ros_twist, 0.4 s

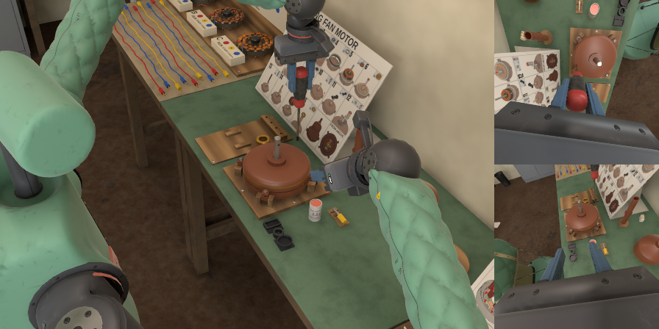R 576 -96 244, 2 77 -64, 100 -2 0, 46. L 676 171 258, 1 -1 -100, -98 19 -2, 29. Camera 59 -757 963, 35 68 -65, 89 -46 -1

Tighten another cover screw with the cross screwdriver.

right_twist: {linear: {x: 0.000, y: -0.001, z: 0.000}, angular: {x: 0.00, y: 0.00, z: 0.00}}
right_gripper: {position: 0.046}
left_twist: {linear: {x: 0.001, y: -0.050, z: 0.000}, angular: {x: -0.03, y: 0.00, z: 2.09}}
left_gripper: {position: 0.000}
